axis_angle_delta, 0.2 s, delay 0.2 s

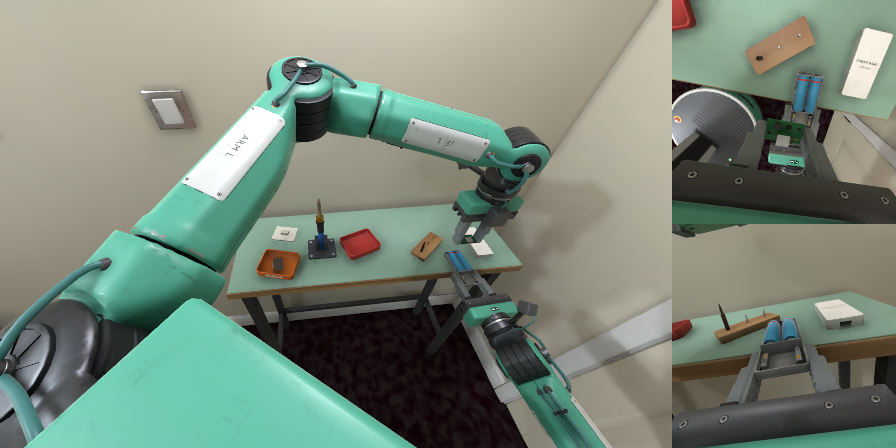R 609 -78 -4, 78 63 -4, 63 -78 0, 47. L 601 -36 136, -1 1 -100, 60 -80 -2, 40. Head 30 44. Camera 126 40 544, 62 36 -70, 50 -87 0

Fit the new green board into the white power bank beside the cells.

right position: 0.0 0.0 0.0; rotation: -0.72 -0.66 0.20 0.1; gripper: 3.8
left position: -0.5 -5.2 -6.1; rotation: -0.21 -0.16 0.97 2.0; gripper: 3.8
